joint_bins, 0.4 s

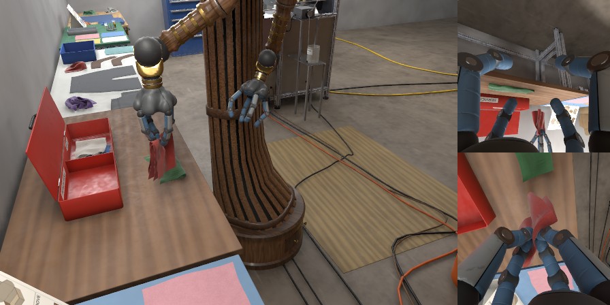R joints -23 -57 94 115 60 -106 -35, -14 -752 1082, -1 0 -100, 97 -22 -1, 4, tips 0 -11 180, 12 4 181, 1 13 182, -11 -3 180. L joints -32 -20 -45 126 5 -80 -76, 55 -262 959, -13 -58 -81, 81 41 -42, 99, tips 0 60 179, 59 0 179, 0 -59 179, -60 0 179. Torso joints 531. Base. Camera 654 -1505 1599, -42 75 -51, 88 47 -3

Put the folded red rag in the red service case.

141 130 145 111 135 129 147 0 128 128 128 128 128 128 128 128 128 128 128 128 128 128 128 128 128 128 128 130 128 128 128 128 128 128 128 128 128 128 128 128 128 128 128 128
